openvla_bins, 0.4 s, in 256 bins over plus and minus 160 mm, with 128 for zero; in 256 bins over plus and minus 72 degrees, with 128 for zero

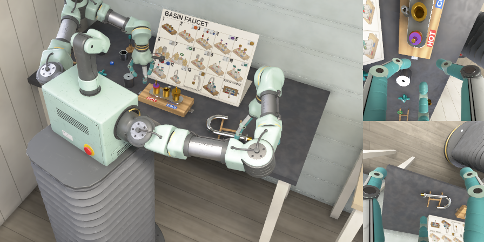R 271 34 1532, -4 71 71, -80 -45 41, 142, tips 0 -82 147, 71 41 147, -71 41 147. L -173 -204 1929, -3 71 71, 26 69 -68, 56, tips 0 36 147, 31 -18 147, -31 -18 146. Base. Camera 2205, 3 -71 -71

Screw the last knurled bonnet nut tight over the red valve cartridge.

128 128 128 128 128 128 255 128 128 128 128 128 128 128 128 128 42 116 149 128 114 115 101 128 128 128 128 128 128 128 128 128 128 128 128
